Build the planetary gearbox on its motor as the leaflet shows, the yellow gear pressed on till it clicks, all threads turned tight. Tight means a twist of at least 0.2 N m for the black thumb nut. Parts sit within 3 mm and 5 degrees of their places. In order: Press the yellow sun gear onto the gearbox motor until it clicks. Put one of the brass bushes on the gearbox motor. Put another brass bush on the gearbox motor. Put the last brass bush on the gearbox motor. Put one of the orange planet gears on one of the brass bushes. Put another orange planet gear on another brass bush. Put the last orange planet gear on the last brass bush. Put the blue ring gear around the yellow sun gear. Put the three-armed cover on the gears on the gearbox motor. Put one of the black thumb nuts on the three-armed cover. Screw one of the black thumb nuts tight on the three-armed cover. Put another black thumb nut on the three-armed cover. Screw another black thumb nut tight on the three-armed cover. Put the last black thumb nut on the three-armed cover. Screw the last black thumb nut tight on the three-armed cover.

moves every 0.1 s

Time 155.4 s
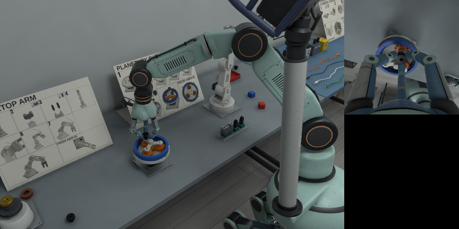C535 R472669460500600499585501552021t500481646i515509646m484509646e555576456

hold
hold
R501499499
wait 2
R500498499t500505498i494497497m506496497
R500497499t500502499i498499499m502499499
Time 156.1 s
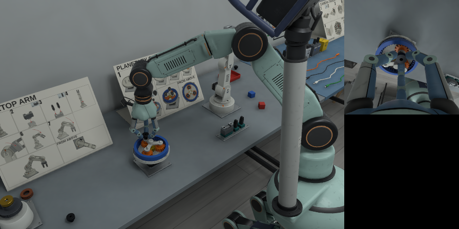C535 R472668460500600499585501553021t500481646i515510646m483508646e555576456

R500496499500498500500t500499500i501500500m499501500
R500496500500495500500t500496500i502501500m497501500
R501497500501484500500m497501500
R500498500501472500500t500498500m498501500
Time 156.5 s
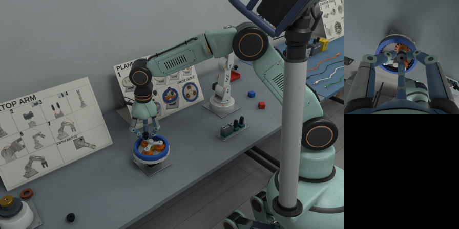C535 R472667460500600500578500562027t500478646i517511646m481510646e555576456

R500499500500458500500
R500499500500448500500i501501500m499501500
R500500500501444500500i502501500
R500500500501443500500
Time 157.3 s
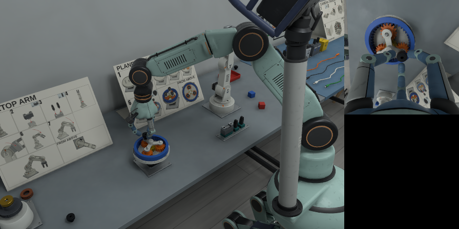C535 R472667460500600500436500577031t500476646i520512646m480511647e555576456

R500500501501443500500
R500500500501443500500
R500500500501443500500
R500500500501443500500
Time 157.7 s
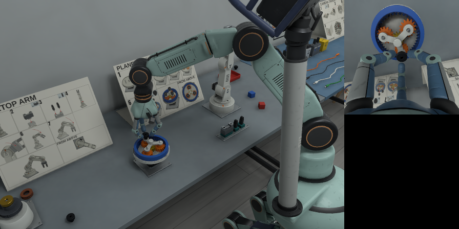C535 R472667460500600500400500502031t500476646i520512646m480511647e555576456

R500500500500443500500
R500500500500442500500
R500500500501443501500
R500500500501443501500
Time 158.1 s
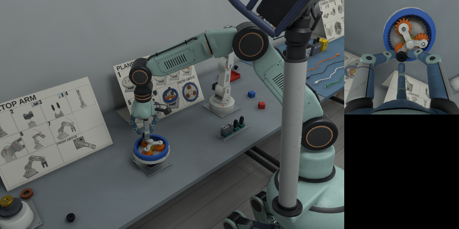C535 R472667460500600500434500425031t500476646i520512646m480511647e556576456

R500500500501443500500
R500501500501445500500
R500504500500459500500
R500506500500474500500
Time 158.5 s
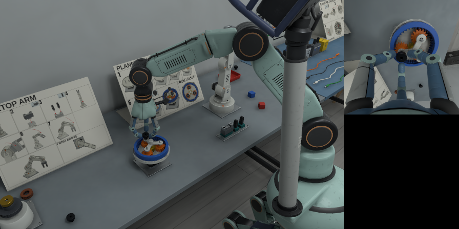C535 R472667460500600500504500400031t500476646i520512646m480511647e555576456

R500504500500488500500
hold
R500500500
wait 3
R500501500
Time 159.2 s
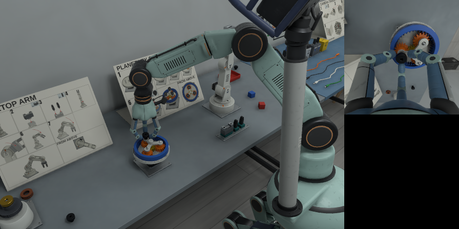C535 R472668460500600499515499401031t500476646i520512646m480511647e555576456

hold
hold
hold
Rt500504500i496498500m504498500
hold
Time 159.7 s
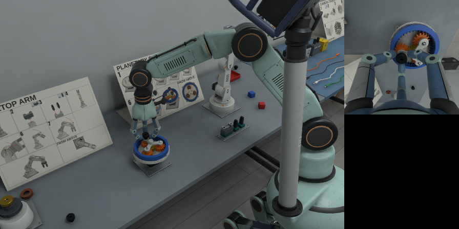C535 R472669460500600499515499401027t500478646i519511646m481511647e555576456

Rt500504500m504498500
Rt500504500i496498500m505497500
Rt500499500i500499500m501499499
Rt500511495i486492493m515491492
Rt500522488i473485482m527484481
Rt500529482i466480472m535480471
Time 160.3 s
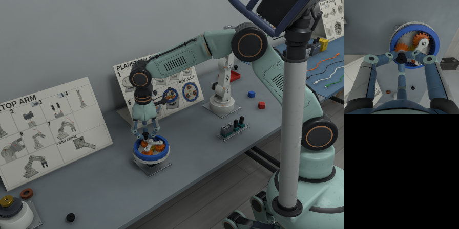C535 R472669460500600499515499401020t500482646i515509646m485509646e555576456

R500500500500512500500t500526485i469482476m532481475
R500499500500534500500t500520489i476486483m525484482
R500499500500550500500t500521489i475485483m525482482
R500499501499554500500
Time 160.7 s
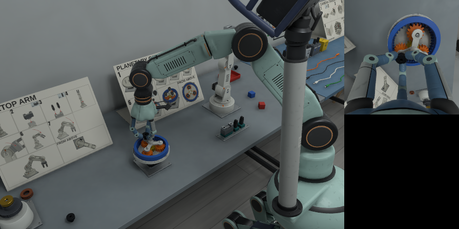C535 R472669460500600500462500408019t500482646i515508645m486511646e555576456

R500499501499554500500t500523487i471484479m527479478
R500499501499555499500t500526484i468483475m530477474
R500499500499555499500t500527483i467482473m531476472
R501499501500555500500
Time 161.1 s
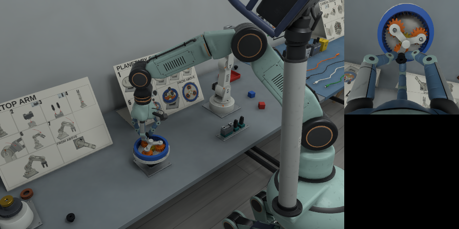C535 R472669460500600500406500465019t500482645i515508645m487511646e555576456

R501499501500554500500
R501499500499555500500
R501499500499555500500m530475472
R501499500499554500500
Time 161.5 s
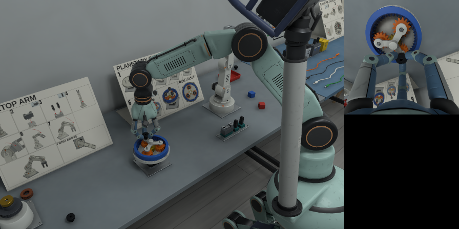C535 R472669460500600500411500545019t500482645i515508645m486511646e555576456

R501499500499554499500
R501499500499554499500
R501499500500549500500m529474472
R501499500500541500500
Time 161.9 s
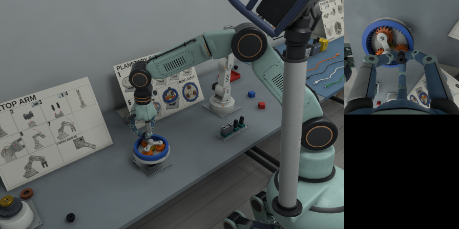C535 R472669460500600500467500594019t500482645i515508645m487511645e555576456

R501499500499533500500
R500499500499529500500t500525485i468486476m527476476
R500499499500527500500t500519490i473490483m521481484
R500499499500523500500t500522488i470489480m524480481
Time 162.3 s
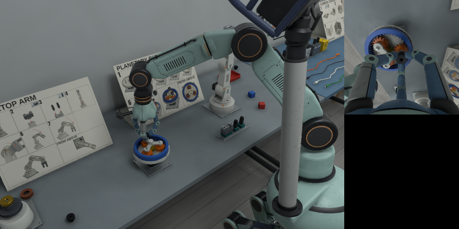C535 R472669460500600500509500600019t500482645i516507646m485508646e555576456

R500499500500521500500t500524485i468486476m527478477
R500499500500520500500t500527483i465485472m530477473
R500499500500518500500i465485473
R500499500500517500500t500527484
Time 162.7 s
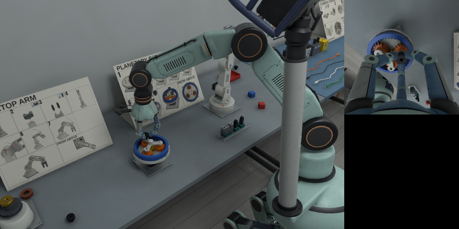C535 R472669460500600500537500593018t500482645i516507645m485508645e555576456

R500499500500514500500
R500499500500509500500
R500499500499506500500
R500499500500505500500i464487473
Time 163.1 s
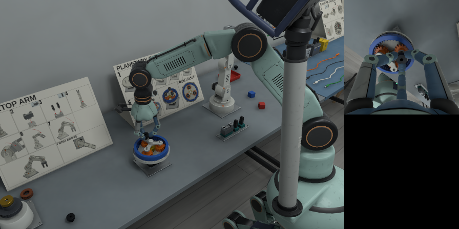C535 R472669460500600500548500588018t500482645i516506645m486509645e555576456

R500499500500505500500
R500499500500505500500
R500499500500506500500
R500499500500506500500i463488473m529475474
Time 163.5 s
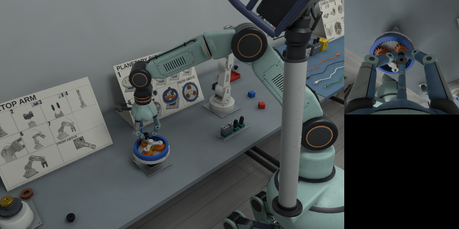C535 R472669460500600500555500584018t500483645i516506645m486509645e555576456

R500499500500505500500
R500499500500505500500
R500499500500505501500
R500499500500505501500t501526484i462489472m528474474
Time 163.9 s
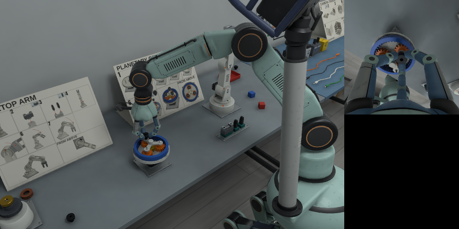C535 R472669460500600500560500580018t500483645i516506645m486509645e555576456

R500499500500506500500
R500499500500506500500
R500499500500505500500
R500499500500505500500
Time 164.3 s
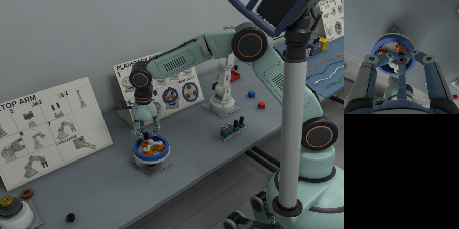C535 R472669460500600500565500576018t500483645i516507645m486509645e555576456

R500500500500499500500
hold
Rt501526484i462490472m528474474
hold
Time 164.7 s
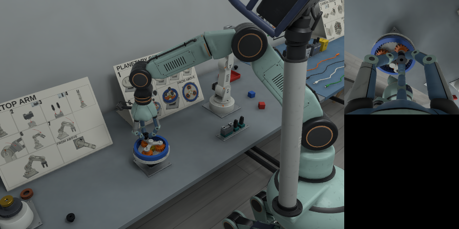C535 R472669460500600500563500577018t500483645i515509645m485509645e555576456

hold
R500499500t501519490i472489482m523481483
R500498500t500506497i492496496m507494496
R500497500t500499500i502500500m499501500
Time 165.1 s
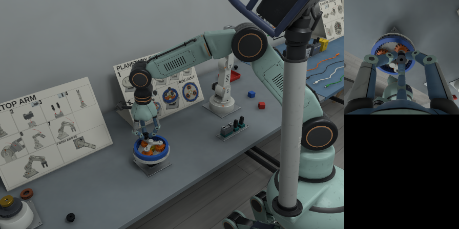C535 R472669460500600500564500577020t500481645i515509646m485509646e555576456

R500495500t500497500i503501500m497501500
R501486500500500500500t500496500i503502500m497501500
R504477499500498500500
R517469499500493500500i503502500m497502500
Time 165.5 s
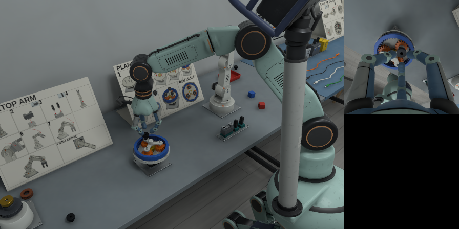C535 R474661460500600500562500579027t500477646i518511646m482511646e557574456

R532464499500489500500t500498500i503502500m497502500
R545469499500488500500t500498501
R553478499500487500500t500498501i502501501m498501501
R556487501500486499500
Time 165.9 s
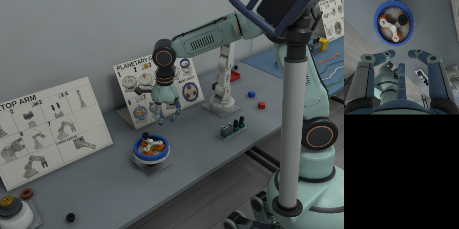C535 R494649460499600500545500589033t500475646i521513646m479512647e576562456

R557492504500487499500
R557494506500487500500
R558495508501487501500
R559496512504487508500
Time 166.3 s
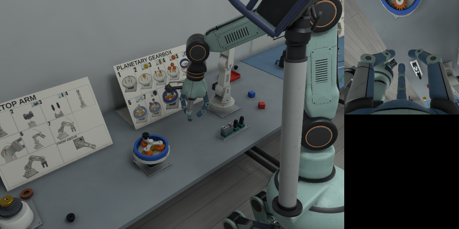C535 R518647463495600501527500596034t500475647i522513647m478513647e600554456

R557497515507487515500
R557497519510487516500
R553498523512487513500
R549498530512487506500
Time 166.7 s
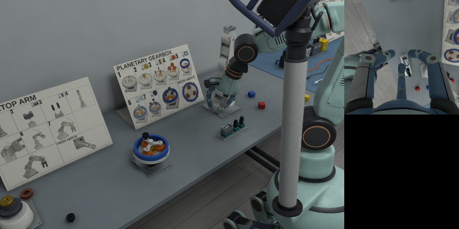C535 R542645472472595512508490599034t500475647i522513647m478513647e635554447

R545498534510489499500
R536499535509491495500
R526499532507492494500
R516499524505494495500
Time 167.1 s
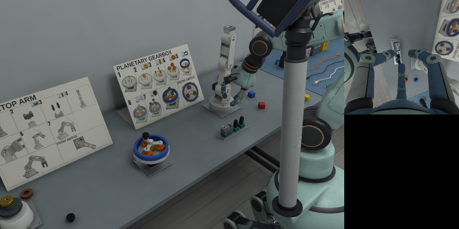C535 R556644486475595519493479598034t500475647i522513647m478513647e642556431

R509500517504497497500
R504500509502499498500
hold
hold
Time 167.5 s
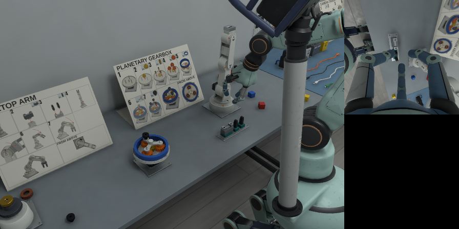C535 R558644490476595520491477597034t500475647i522513647m478513647e640556429

hold
B500499500
B501496500
B502492500
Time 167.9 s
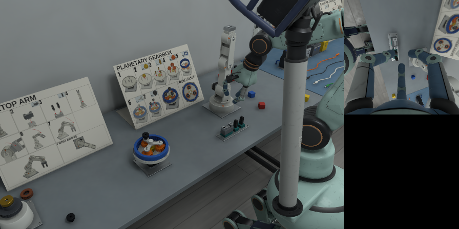C535 R558644490476595521491477597034t500475647i522513647m478513647e640556430

B504487500
B505483500
B506479500
B506476500
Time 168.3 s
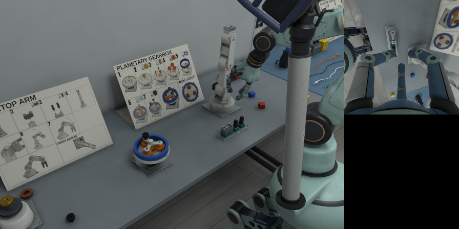C535 R563644497476595521491477597034t500475647i522513647m478513647e645556436

B507473500
B509470501
B509467501
R500500501 B510465500
